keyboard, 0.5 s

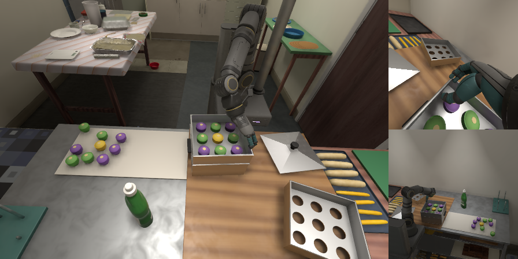R 222 494 423, 34 93 10, 27 1 -96, 38, tips 13 15 104, 20 66 105, 5 65 105. Base. Camera 1554, 3 73 68, 100 -4 0

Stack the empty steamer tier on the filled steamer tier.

> d88 f19 s57 e13 j8 index 0 -1 0 middle 0 1 0
